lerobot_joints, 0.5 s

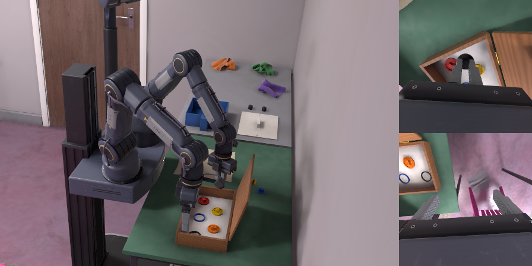R joints 26 13 -7 90 -17 66 -27, 386 -479 1032, 0 0 -100, 0 -100 0, 110. L joints -47 58 -20 91 1 45 94, 440 -58 881, 0 0 -100, 87 -49 0, 12. Torso joints 534. Base. Camera 558 -1640 1968, -12 87 -48, 98 17 7
{"right_j1.pos": 26.5, "right_j2.pos": 13.3, "right_j3.pos": -6.5, "right_j4.pos": 90.2, "right_j5.pos": -16.7, "right_j6.pos": 66.4, "right_j7.pos": -27.3, "right_grip.pos": 100, "left_j1.pos": -47.3, "left_j2.pos": 57.9, "left_j3.pos": -20.3, "left_j4.pos": 90.5, "left_j5.pos": 0.6, "left_j6.pos": 44.7, "left_j7.pos": 94.4, "left_grip.pos": 11, "t1.pos": 533.8, "forward.pos": 0.0, "left.pos": 0.0, "turn_left.pos": 0.0}

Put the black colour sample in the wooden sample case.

{"right_j1.pos": 26.4, "right_j2.pos": 13.3, "right_j3.pos": -6.5, "right_j4.pos": 90.2, "right_j5.pos": -16.7, "right_j6.pos": 66.4, "right_j7.pos": -27.3, "right_grip.pos": 100, "left_j1.pos": -56.6, "left_j2.pos": 68.9, "left_j3.pos": -18.0, "left_j4.pos": 75.3, "left_j5.pos": 4.1, "left_j6.pos": 51.9, "left_j7.pos": 105.1, "left_grip.pos": 0, "t1.pos": 533.8, "forward.pos": 0.1, "left.pos": -0.2, "turn_left.pos": 0.0}
